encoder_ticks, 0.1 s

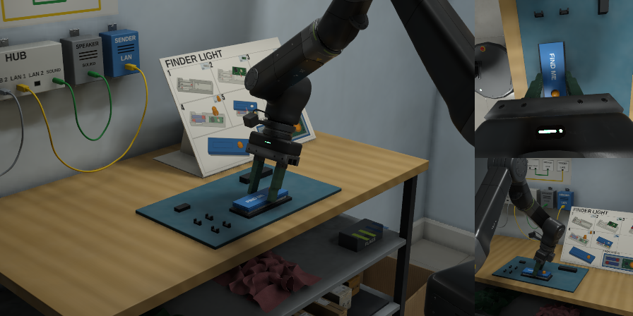R joints -15 55 70 25 58 -106, 608 165 37, -10 34 -94, 96 29 0, 44. Torso joints 451. Camera -533 878 602, 82 -47 -34, -50 -87 0
1879,2675,2848,2328,2705,846,44,451

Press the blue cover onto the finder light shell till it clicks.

1880,2675,2848,2329,2705,845,35,452
